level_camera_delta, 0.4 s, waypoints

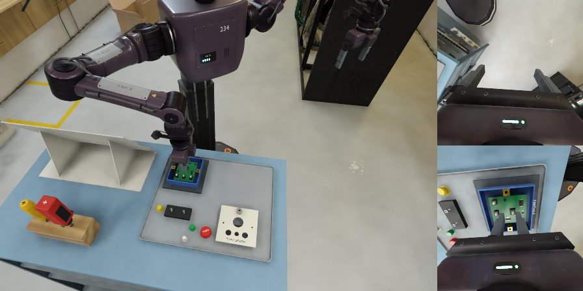R -128 754 522, 1 100 0, 16 0 99, 24. L 504 529 850, 0 100 0, 89 0 45, 110. Base. Camera 822, 0 78 63, 100 1 0

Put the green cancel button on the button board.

R526489341500502501510 L500500500 B500500500
